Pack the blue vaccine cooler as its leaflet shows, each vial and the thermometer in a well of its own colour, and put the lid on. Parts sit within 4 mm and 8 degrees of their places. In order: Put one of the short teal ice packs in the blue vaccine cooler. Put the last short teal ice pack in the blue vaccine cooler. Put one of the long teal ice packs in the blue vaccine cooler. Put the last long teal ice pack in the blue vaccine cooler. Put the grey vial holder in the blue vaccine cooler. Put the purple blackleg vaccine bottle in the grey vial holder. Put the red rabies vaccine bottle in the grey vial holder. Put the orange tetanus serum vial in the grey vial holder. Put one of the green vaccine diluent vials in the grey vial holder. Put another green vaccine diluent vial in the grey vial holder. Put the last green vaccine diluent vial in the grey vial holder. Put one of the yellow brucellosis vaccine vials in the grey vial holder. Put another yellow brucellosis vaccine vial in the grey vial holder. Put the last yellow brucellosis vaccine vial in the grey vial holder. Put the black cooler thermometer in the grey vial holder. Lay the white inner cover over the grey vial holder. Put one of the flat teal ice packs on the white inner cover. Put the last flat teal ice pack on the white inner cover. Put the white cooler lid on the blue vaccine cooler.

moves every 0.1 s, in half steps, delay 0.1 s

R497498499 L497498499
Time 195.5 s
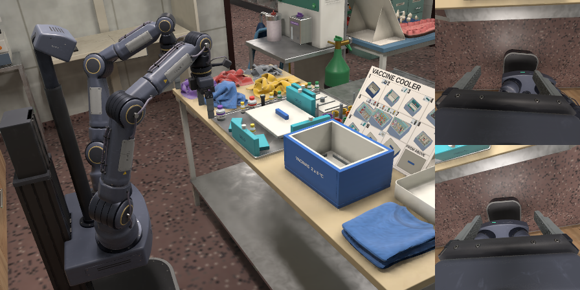C528 R477651591500600500530500404110e421622545 L444648657500600500530500404110e373622657

R497496499 L497496499
R499490498e500492500 L499490498e502492499
R499482498e500480500 L499480498e500480500
R499470498e500470500 L499470498e500470500
R497462499e500464500 L497464499e500464500
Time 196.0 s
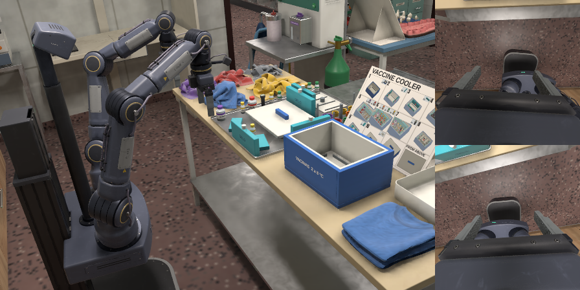C528 R477646591500600500530500404110e421619545 L444643657500600500530500404110e374619657

R497454499e501460502 L497456499e502458499
R499448498e503458503 L498448496e504456500
R499448498e503458503 L498446496e505456498
R499450498e502456504 L499448498e503454497
R497452499e501456502 L497452499e500454496
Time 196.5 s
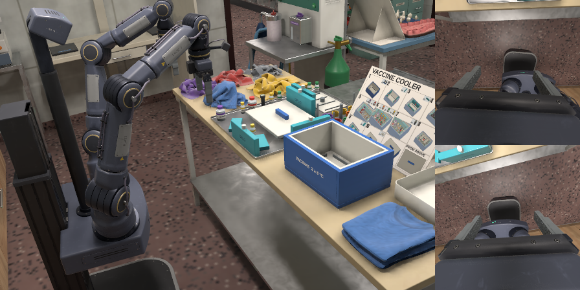C528 R477634591500600500530500404110e422608546 L444631657500600500530500404110e374607656

R497452499e501456502 L497454499e501456497
R497456499e500458500 L497454499e501456497
R497454499e500456500 L499454498e502456499
R497456499e500456500 L499456498e502458504
R499456498e500456500 L497456499e502458504
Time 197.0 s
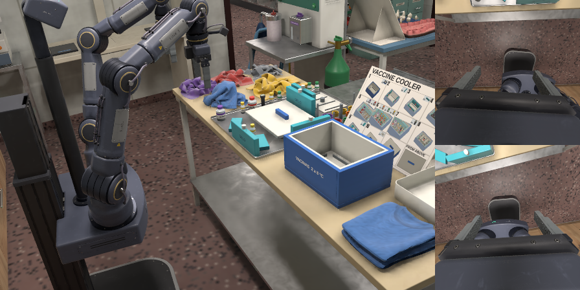C528 R477622591500600500530500404110e422596546 L444620657500600500529500404110e374595656

R499454498e500456500 L497454499e500456500
R498452496e500456500 L497452499e501454497
R497456497e500456500 L499454498e501456502
R497456499e500456500 L499456498e501458502
R497452499e501456502 L497454499e502456499
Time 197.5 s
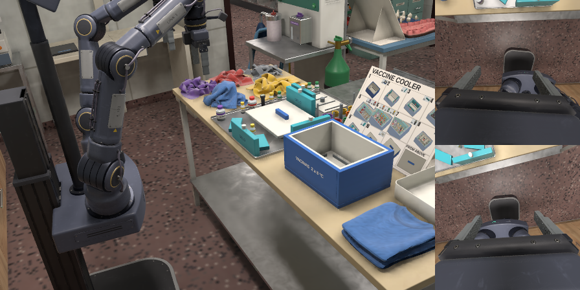C528 R477609591500600500530500404110e421584546 L444607657500600500530500404110e374584656

R497454499e501456502 L497452499e501456497
R497456499e500456500 L498454496e501456502
R499454498e503456501 L499454498e502456499
R499456498e500456500 L497456499e501458502
R499454498e501456502 L497452499e500456500
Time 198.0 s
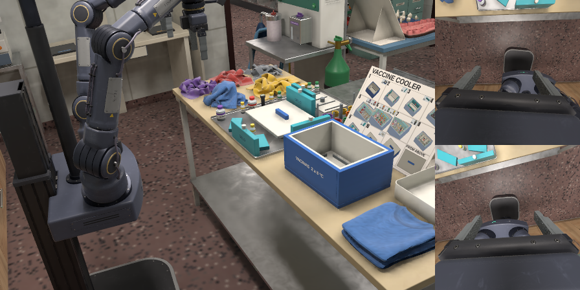C528 R477598591500600500530500404110e422572546 L444595657500600500530500404110e374572656

R497452497e500456500 L497452499e500456500
R497452497e500456500 L498454496e502456499
R497456499e500456500 L498456496e501458502
R497460499e499456498 L497460499e500458504
R497468499e498454495 L497466499e495458504
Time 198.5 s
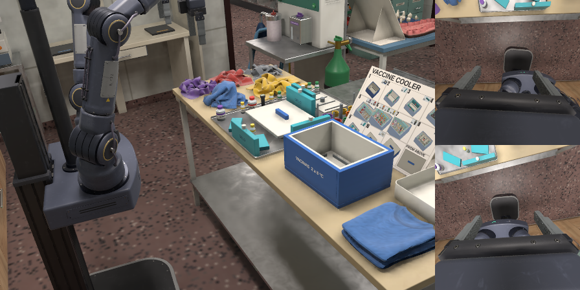C528 R477587591500600500530500404110e421561546 L444585657500600500529500404110e374560657

R499476498e498466496 L497476499e496468502
R499486498e500484500 L498486496e500484500
hold
hold
hold
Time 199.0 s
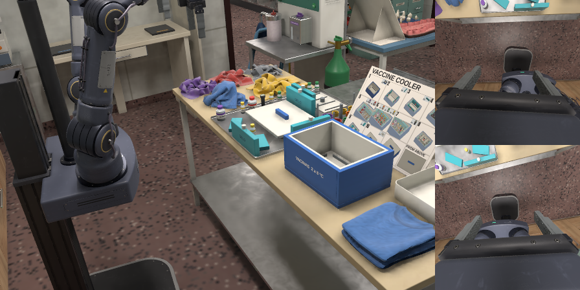C528 R477584591500600500530500404110e421556545 L445582657500600500530500404110e373556657

hold
R497498497 L497498499 B501500498
B504502492
B509505481
B515508470
B520509460
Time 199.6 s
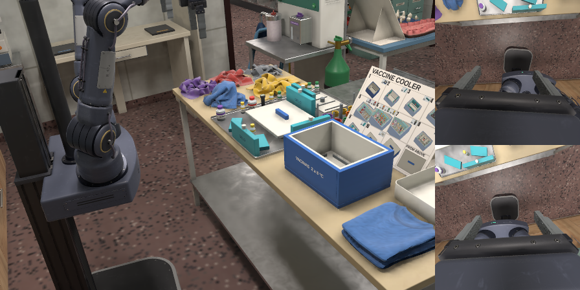C528 R481584588500600500523500403110e422556545 L453582655500600500523500403110e380556659

B525511451
B530513441
B534515434
B536516429
B539517424
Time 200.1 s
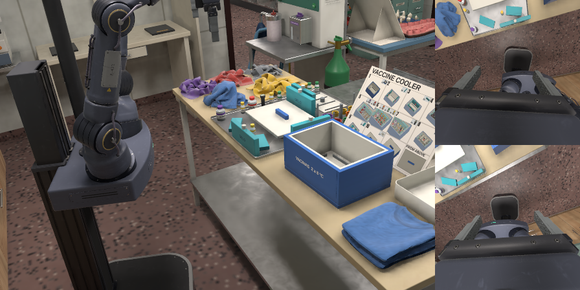C528 R493584574500600500503500400110e427556544 L480582646500600500503500400110e411556665

B541517420
B542518417
B542518417
B543518417
B542517419
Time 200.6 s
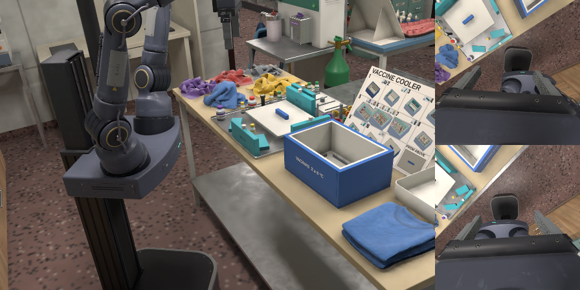C528 R505584551500600500474500404110e434556542 L514582624500600500473500404110e454556661

B538516425
B536516428
B533515434
B529513443
B524511452
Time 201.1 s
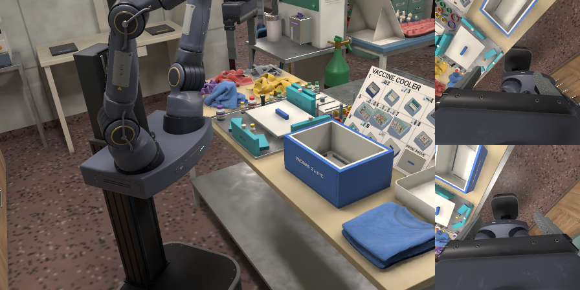C528 R511584529500600500451500413110e438556538 L537582598500600500451500413110e488556649

B519509462
B514507471
B509504482
hold
hold
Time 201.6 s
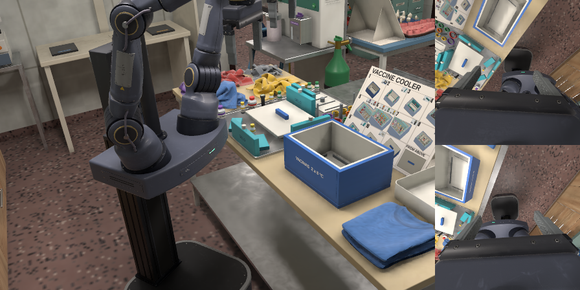C528 R511584521500600500443500418110e440556536 L543582587500600500443500418110e499556643

hold
hold
hold
R478506495 L502496523500496500500
R454512490 L503498551500490500500e477496526
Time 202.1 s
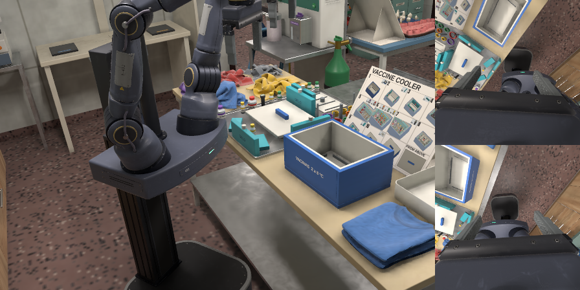C528 R510585520500600500443500418110e438555536 L543582588500600500444500417110e498556643

R435514488 L505516579500484500500
R428516486 L504538591500482500500
R426520483 L507554598500482500500
R426520483 L504558597500482500500
R428520482 L503558593500482500500
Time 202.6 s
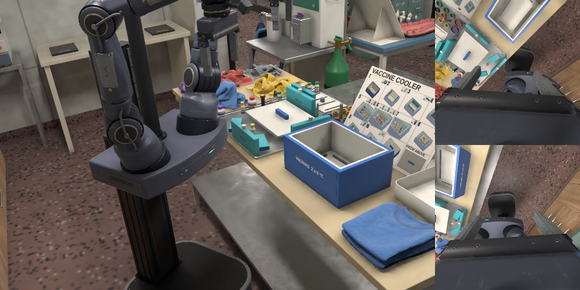C528 R492590517500600500443500418110e418553531 L545592611499600500457499410110e488557659

R428520482 L501558594502482499492
R426520483 L499558595502482499500
R427518485 L500558597500482500481
R440514488 L500560597499482498500
R458510490 L498558593501482497471
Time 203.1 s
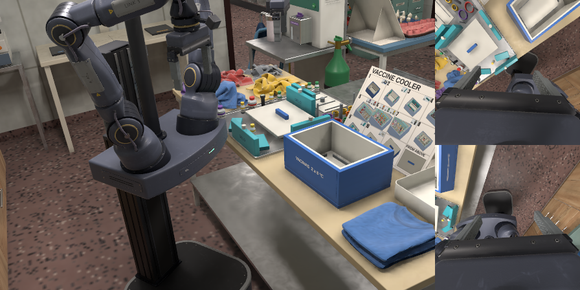C528 R474595512500600500443500418110e400556526 L546607636500600499472499404097e476559669

R478506495 L501560594502482499500
L503558595500482500487e475508513
L503558595500482500500e482506508
L503558595502482499489e489502500
L505560594502482499500
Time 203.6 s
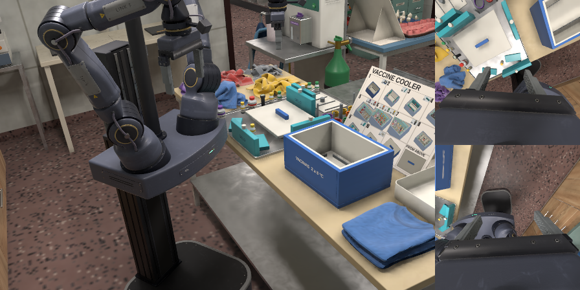C528 R472596512500600500443500418110e397557526 L547625663500600500490500400059e470561672

L509560593500482500490
L513560591500482500500
L516562594502482499495
L520562592502482499500
L522560589500482500500
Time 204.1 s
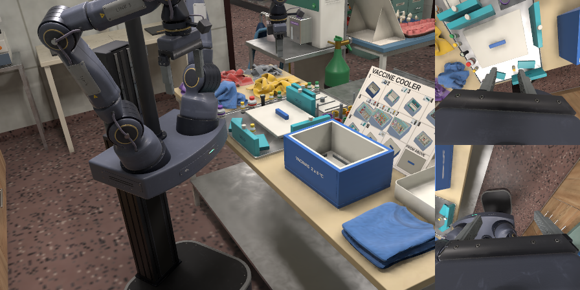C528 R472596512500600500443500418110e397557526 L550640685499600499505499400044e480557663

L529556588502480499500
L535554587504480498500e661528425
L540560589503482497500
L541562587501482497500
L547562584499482498500
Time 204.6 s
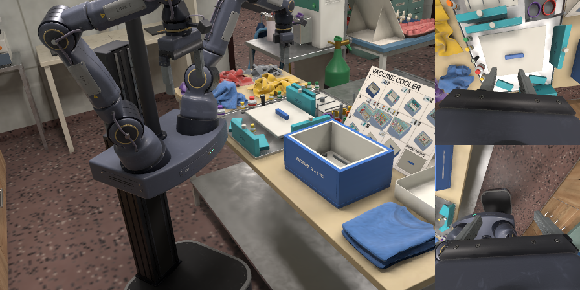C528 R472596512500600500443500418110e397557526 L559655708500600500522500402044e517566650

L553562579499482498500
L557562573501484497500
L560566569502484499500
L558570561499486498500
L556572551499488498500
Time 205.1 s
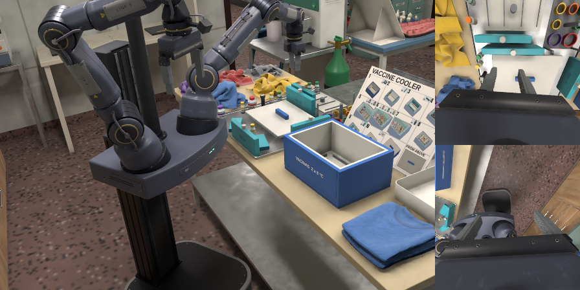C528 R472596512500600500443500418110e397557526 L575674729499600500537500407044e537589663

L545570537499490498500
L531560519499494498500
L514536507
L504512500
hold
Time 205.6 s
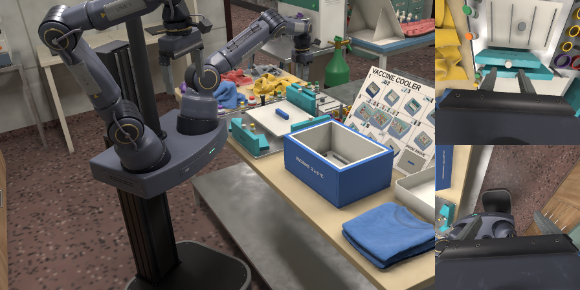C528 R472596512500600500443500418110e397557526 L581685733499600500540500408044e541603670

hold
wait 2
R496498500 L497496497
R493498499
hold
hold
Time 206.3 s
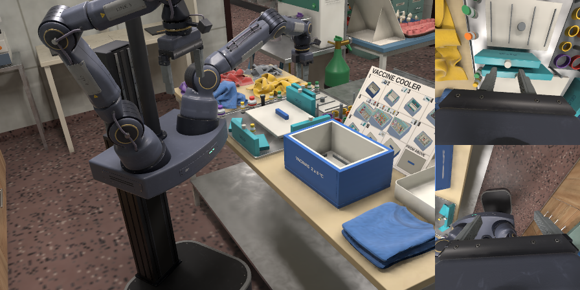C528 R471596512500600500443500418110e397557526 L581685733500600500540500408044e541603670

hold
L497518499
L497538499
L497542499
L499532498
